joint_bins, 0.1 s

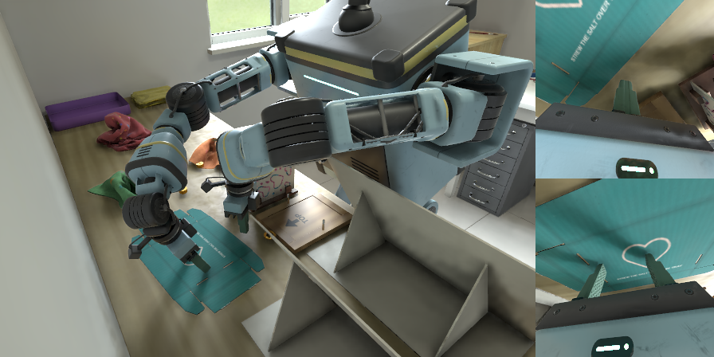R joints 100 9 -107 59 -73 86 -136, 488 -73 817, -41 -3 -91, 8 -100 0, 70. L joints 116 -10 -123 95 -86 56 -130, 341 -89 828, -1 0 -100, -79 -61 0, 0. Torso joints 454. Base. Camera 671 549 1434, -46 -71 -54, -83 56 -4

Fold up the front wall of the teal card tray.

128 128 128 128 128 128 128 162 123 130 131 127 123 132 128 0 128 128 128 128
